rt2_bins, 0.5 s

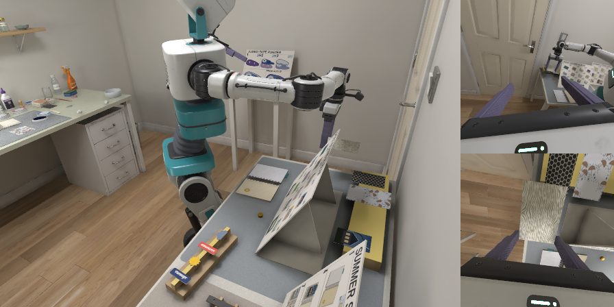R 509 -231 160, -5 6 -100, -68 -74 -1, 96. L 314 314 417, 55 -76 -35, -66 -65 37, 128. Base. Camera -113 -1149 704, 20 85 -49, 96 -26 -6

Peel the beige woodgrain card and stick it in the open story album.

0 57 185 116 131 131 129 73 128 128 128 128 128 128 0 128 128 128
